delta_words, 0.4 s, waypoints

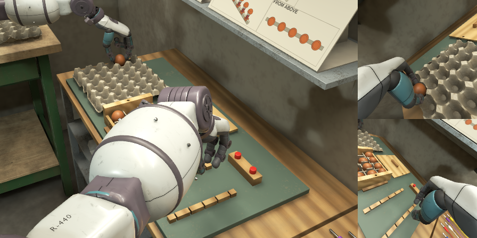R 77 627 702, 0 100 0, 62 0 78, 19, tips 21 38 153, 30 78 155, 6 77 155. L -216 715 1413, 0 100 0, -94 0 -35, 19, tips 21 -31 153, 22 -85 155, 9 -54 81. Base. Camera 801, 1 58 81, 100 -2 0

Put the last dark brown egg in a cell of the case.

R right 0 open 1i500500500 L right 9 up 59 near 37 cw 1 close 15t501490498i502509498m500499497 B500500500
